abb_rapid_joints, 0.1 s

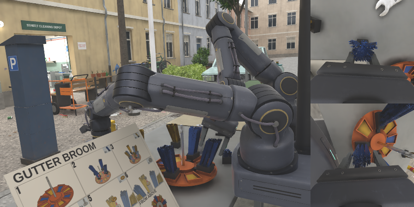R joints -32 49 36 129 -78 55 39, 260 50 141, 34 0 -94, 94 1 34, 66. L joints 31 64 47 72 -68 72 22, 586 259 83, 0 1 -100, -12 -99 -1, 37. Torso joints 569. Base. Camera -47 905 473, 52 -84 -18, -85 -52 -6
T_ROB_R: MoveAbsJ [-32.1,49.3,36.3,129.1,-78.3,55.4,39.4], vmax, fine, tool0;
T_ROB_R: g_MoveTo 66.0;
T_ROB_L: MoveAbsJ [30.7,64.2,47.3,72.1,-67.8,71.9,21.7], vmax, fine, tool0;
T_ROB_L: g_MoveTo 36.8;
Set_torso [569.3];
Set_base [0.0,0.0,0.0];

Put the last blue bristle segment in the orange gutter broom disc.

T_ROB_R: MoveAbsJ [-30.8,41.4,43.9,128.8,-66.8,59.9,32.3], vmax, fine, tool0;
T_ROB_L: MoveAbsJ [30.7,64.1,47.4,72.0,-67.7,72.0,21.6], vmax, fine, tool0;
T_ROB_L: g_MoveTo 18.4;
Set_base [0.0,0.2,0.0];
